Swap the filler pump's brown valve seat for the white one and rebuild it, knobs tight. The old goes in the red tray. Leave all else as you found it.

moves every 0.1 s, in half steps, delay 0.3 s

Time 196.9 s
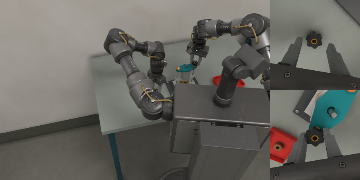C548 R575745519500600500412500548032e617651472 L519782506500600500563500422047e467682494

R497500501500622500500
R497500501500624500500
R497500501500626500500
R497500501502624501500
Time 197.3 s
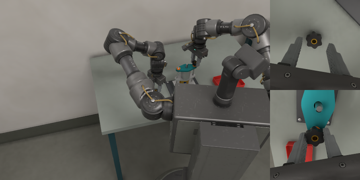C548 R575745519500600500455500589032e619654474 L519782506500600500563500422047e467682494

R497500501502624501500
R497500501500624500500e507522513
R496500503502622501500e503512506
R496500503502624501500e501506503
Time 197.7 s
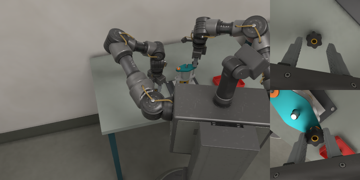C548 R575745519500600500548500588032e622661479 L519782506500600500563500422047e467682494

R498500504502624501500e500500500
R498500504500624500500e499496497
R498500504500624500500e499496497
R498500504500624500500e500502500
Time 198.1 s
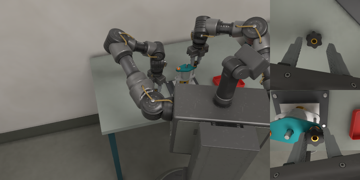C548 R575745519500600500594500533032e622662480 L519782506500600500563500422047e467682494

R498500504500624500500e500502500
R499500502500624500500e500500500
R499500502500622500500e500500500
R499500502500624500500e499502502
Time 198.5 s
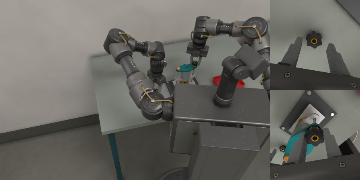C548 R575745519500600500582500442032e622662480 L519782506500600500563500422047e467682494

R499500502500624500500e499500502
R499500502500624500500e497500501
R499500502500622500500e499502502
R499500502500624500500e497502501
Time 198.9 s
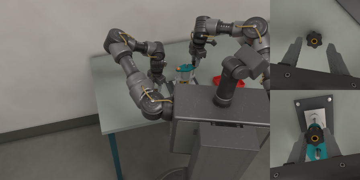C548 R575745519500600500511500401032e623662480 L519782506500600500563500422047e467682494

R500500500500622500500e496498500
R500500500500622500500e496504503
R500500500500614500500e497502501
R500500500500574500500
